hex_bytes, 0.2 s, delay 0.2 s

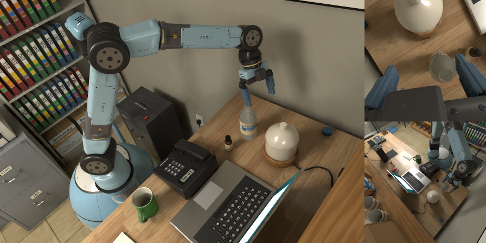R 155 674 721, 15 94 -31, -89 0 -45, 94. Camera 893, -14 71 69, 98 20 0

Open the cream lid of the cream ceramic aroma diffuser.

9AC8158D58278D57CD0C1
